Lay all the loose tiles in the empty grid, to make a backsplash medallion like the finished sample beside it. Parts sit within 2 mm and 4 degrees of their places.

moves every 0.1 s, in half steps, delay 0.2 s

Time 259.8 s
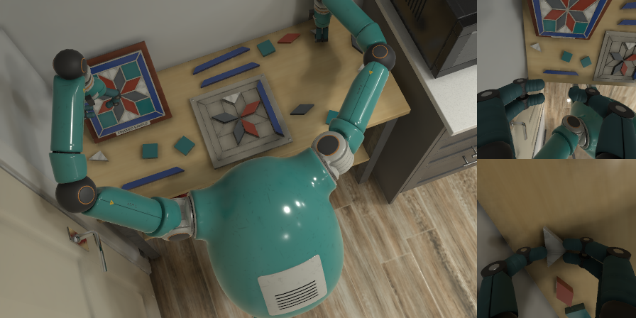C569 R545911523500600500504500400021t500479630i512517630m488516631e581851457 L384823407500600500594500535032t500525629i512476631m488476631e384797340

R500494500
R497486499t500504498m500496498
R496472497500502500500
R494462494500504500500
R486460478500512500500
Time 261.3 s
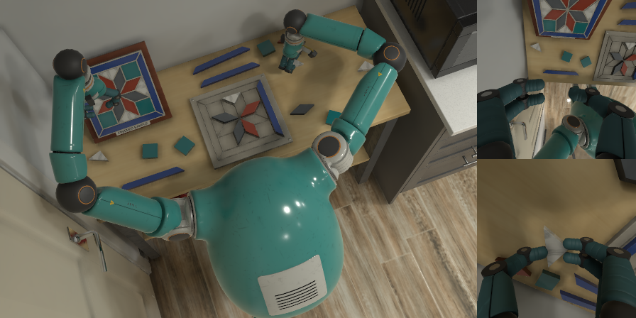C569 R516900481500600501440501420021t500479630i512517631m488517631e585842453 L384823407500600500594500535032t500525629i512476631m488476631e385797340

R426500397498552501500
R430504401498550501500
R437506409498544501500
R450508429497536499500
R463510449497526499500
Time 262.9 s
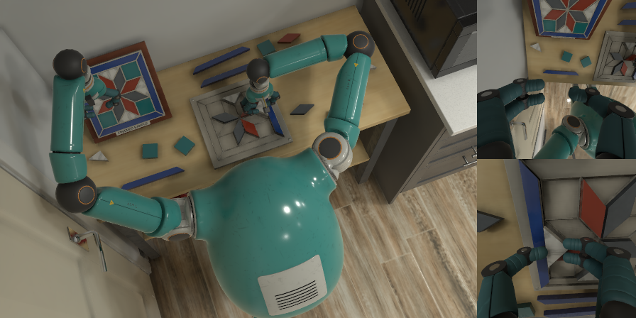C569 R491905447500600499406500466021t500479630i512517631m488517631e564843463 L384823407500600500594500535032t500525629i512476631m488476631e385797340

R500506500e502494499
hold
hold
R500500500
hold
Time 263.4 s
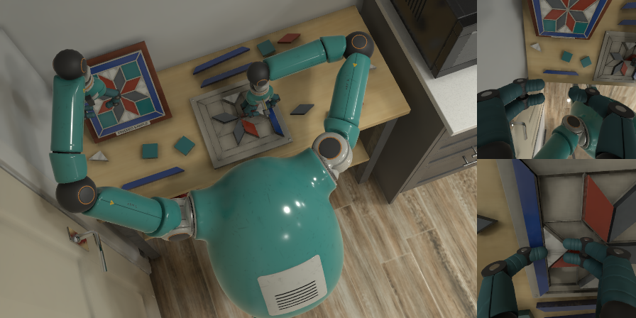C569 R491907447500600499406500466021t500479630i512517631m488517631e564843463 L384823407500600500594500535032t500525629i512476631m488476631e385797340

hold
R500502500502500499500t500502499i500498499m500498499
Rt500501500i500499500m500499500
R503494501t500498500i500502500m500502500
R507486505t500497500i500503500m500503500
R523480517500496500500t500495500i500505500m500505500
R540480528501494502500t500490501i500512500m500512500
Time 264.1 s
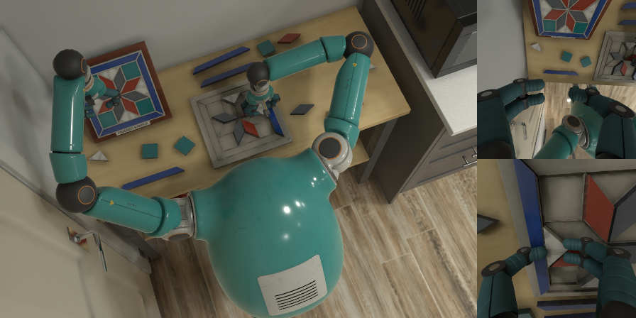C569 R492906447500600500406500466023t500478630i512518631m488518631e565842462 L384823407500600500594500535032t500525629i512476631m488476631e385797340

R563486545500492500500t500493501
R583494560500488500500
R597498570500486500500t500499500
R604500573500484500500t500500499
R605500575500484500500e573488442
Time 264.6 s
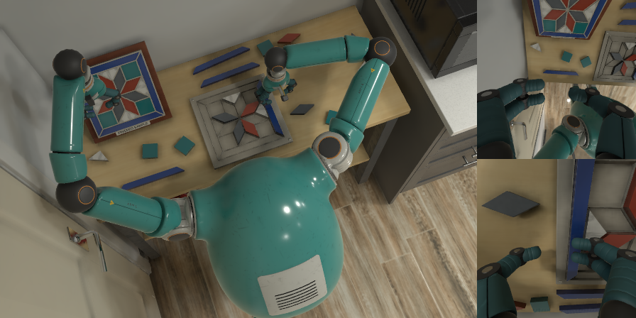C569 R510903460500600500409500458043t500469631i512529631m488529631e584842453 L384823407500600500594500535032t500525629i512476631m488476631e385797340

R606500577502484499500
R606500577502484499500
R606502574500484500500
R605500575500484500500
R605500575502482499500
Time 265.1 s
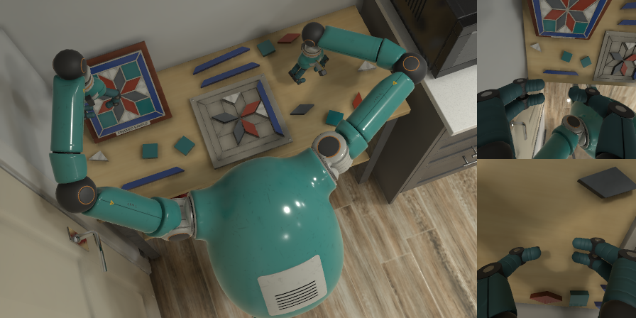C569 R539903481500600500416499445043t500469630i512530631m488530631e601840440 L384823407500600500594500535032t500525629i512476631m488476631e385797340

R605500575502482499500
R605500575502484499500
R598506572502486499500
R590516565502486499500
R571526550502488499500
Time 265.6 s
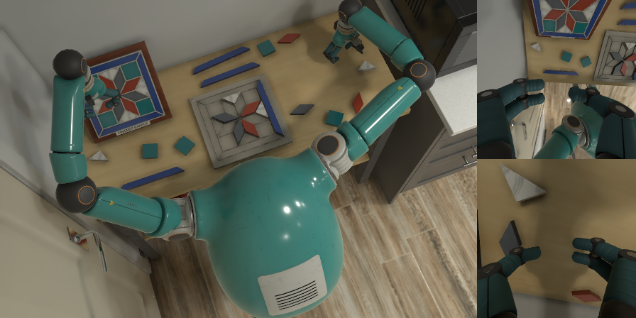C569 R566903501499600499425499434043t500469630i512530631m488530631e604841436 L384823407500600500594500535032t500525629i512476631m488476631e385797340

R550528537502492499500
R528522521502494499500e493502508
R513512511
R503504505
hold
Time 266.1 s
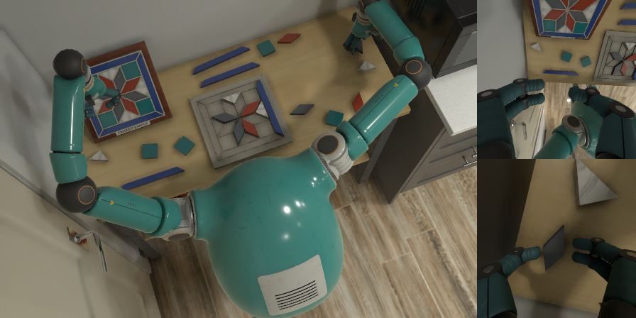C569 R578909510499600500430499429043t500469630i512530631m488530631e602843439 L384823407500600500594500535032t500525629i512476631m488476631e385797340

hold
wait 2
R499506503500502500500t500506500i500495500m500495500
R498512505500504500500
R497510504i500495500m500495500
R498504501t500503500i500495500m500495500
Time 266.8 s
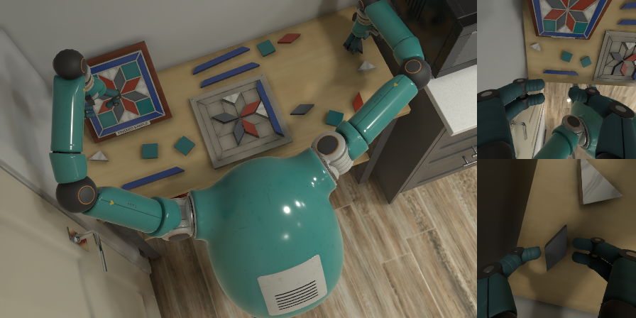C569 R578910510500600500429500430039t500472630i512528631m488528631e601844440 L384823407500600500594500535032t500525629i512476631m488476631e385797340

R497502499i500495500m500495500
Rt500502500i500495500m500495500
Rt500502500i500495500m500495500
Rt500499499i500499499m500499499
Rt500502498i500498498m500498498
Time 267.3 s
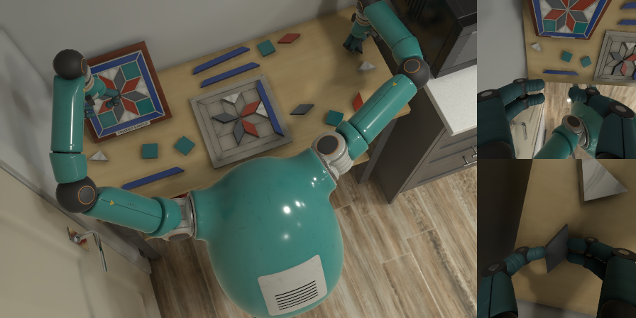C569 R578911510500600500428500430028t500476630i512521631m488521631e601844440 L384823407500600500594500535032t500525629i512476631m488476631e385797340

hold
Rt500504498i500497499m500497499
Rt500504499
R500496500
R500490500
R497480499
R496466497
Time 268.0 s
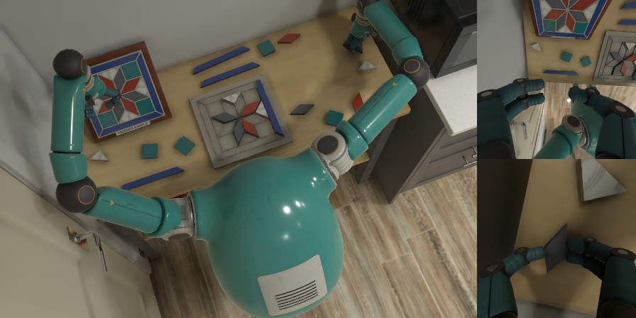C569 R578910510500600500429500430028t500475630i512521631m488521631e601844440 L384823407500600500594500535032t500525629i512476631m488476631e385797340

R484460491499502498500
R467462481499504498500
R445472471500506500500
R423482455500510500500
R404492445500512500500
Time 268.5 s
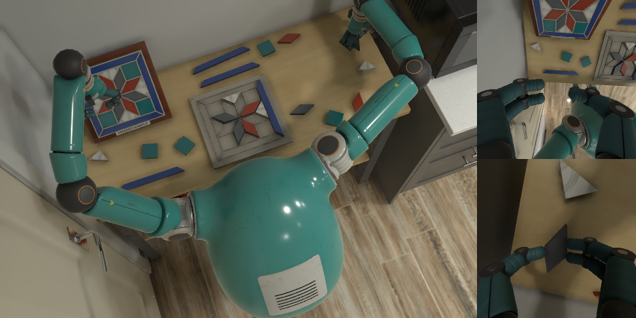C569 R571901506500600500427500432028t500475630i512521631m488521631e602841439 L384823407500600500594500535032t500525629i512476631m488476631e385797340

R392498440500512500500
R389500438498512501500e484492516
R389500438498514501500e475494525
R389500438498514501500
R389502438498514501500
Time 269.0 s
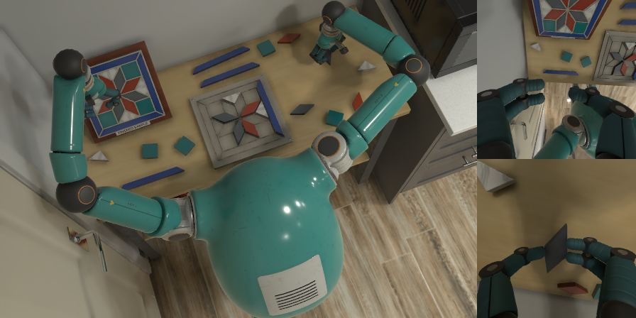C569 R543900491501600501419501441028t500475630i512521631m488521631e599840441 L384823407500600500594500535032t500525629i512476631m488476631e385797340

R389500438498514501500
R389500438498514501500
R390500440500512500500e433498548
R390500440500512500500
R389498438498514501500
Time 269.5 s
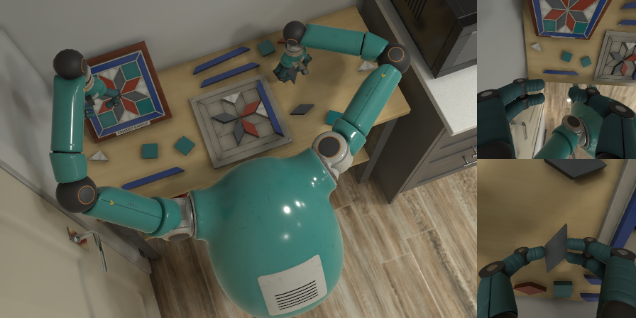C569 R513901474501600501413501451028t500475630i512521631m488521631e585841453 L384823407500600500594500535032t500525629i512476631m488476631e385797340

R390500437498514501500
R394502439501514502500e401500536
R400504445501512502500e403498528
R415508453498510501500e410502519
R437512464498508501500e433502511
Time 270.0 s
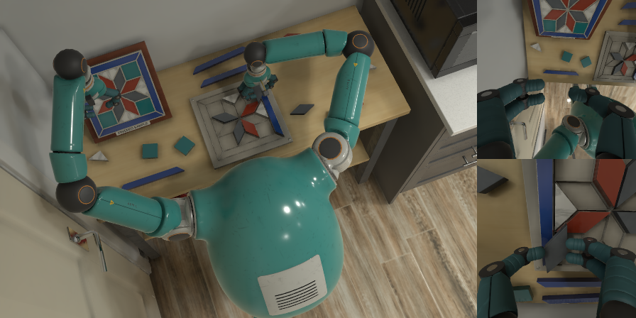C569 R484901457500600501408501462028t500475630i512521631m488521631e559841464 L384823407500600500594500535032t500525629i512476631m488476631e385797340

R460510476500506500500e455502506
R478506489
R491504496
hold
R500500500
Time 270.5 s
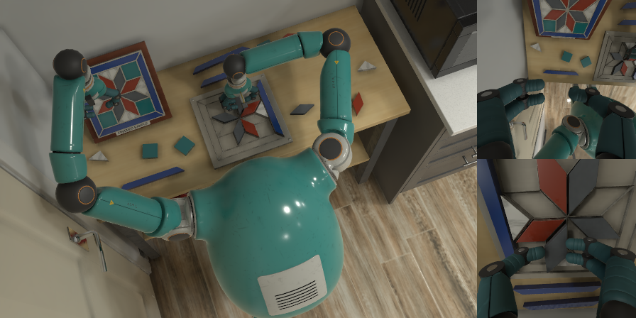C569 R474903451501600500406501466028t500476630i512521631m488521631e547842465 L384823407500600500594500535032t500525629i512476631m488476631e385797340

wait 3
R501510497
R501520497500502500500
R501520497
R500512500
R500506500
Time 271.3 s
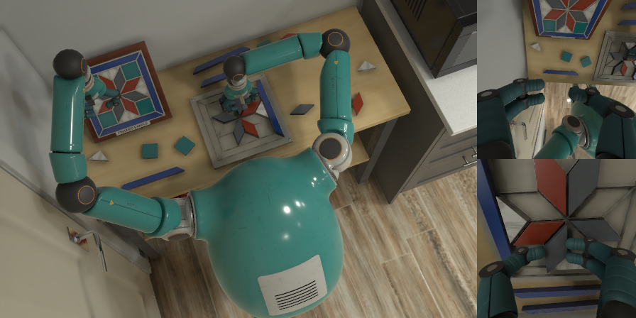C569 R474906451501600500406501467028t500476630i512521631m488521631e547844466 L384823407500600500594500535032t500525629i512476631m488476631e385797340

hold
hold
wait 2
R500500500t500502499i500499500m500499500
Rt500500501i500499500m500499500
R502490504t500498500i500502500m500502500
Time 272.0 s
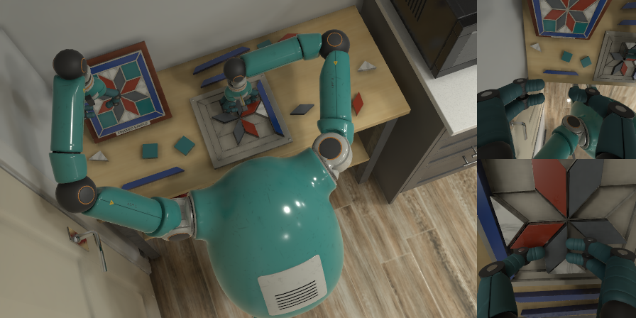C569 R474907451501600500406501467028t500476630i512521631m488521631e547844466 L384823407500600500594500535032t500525629i512476631m488476631e385797340

R505480509499500503500t500497500i500503500m500503500
R509472525499498503500t500493500i500508500m500508500
R517472543500496500500t500489504i500515506m500515506
R527482570500494500500t500490506
R536492592500494500500
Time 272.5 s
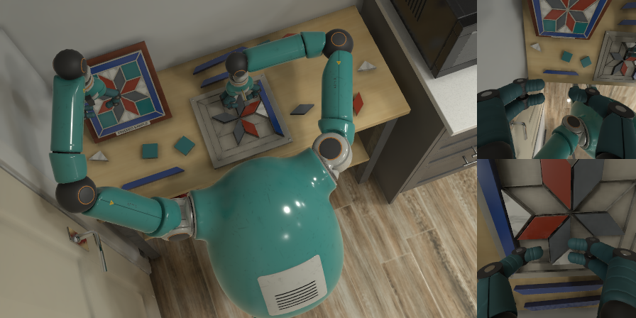C569 R476902456500600500406500465041t500469631i512528632m488528632e551842465 L384823407500600500594500535032t500525629i512476631m488476631e385797340

R542498607500492500500e536502494
R543500613502492499500
R545500617502492499500
R544502615502492499500
R543508609503492501500
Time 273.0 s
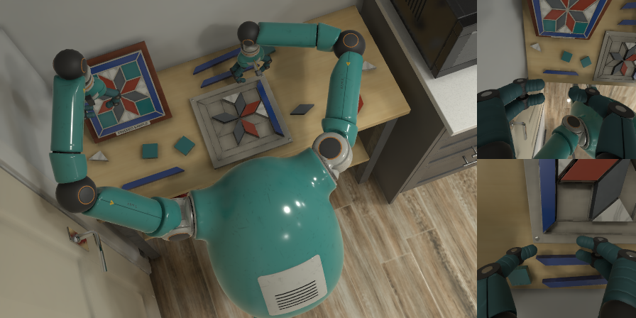C569 R487901484500600500409500459057t500463636i512536637m488536637e559844464 L384823407500600500594500535032t500525629i512476631m488476631e384797340

R539516600503492501500
R531524579502494499500e489508504
R522528556502496499500e487512505
R511520533e491512505
R506512515500498500500e498506501 Le500500500
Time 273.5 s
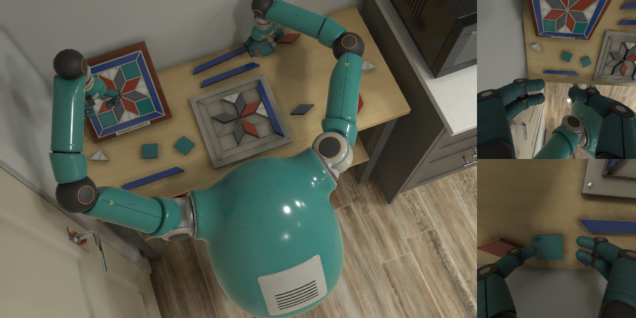C569 R496905508500600500411500454057t500463636i512536637m488536637e557847465 L384823407500600500594500535032t500525629i512476631m488476631e385797340

hold
R500500500
hold
hold
hold
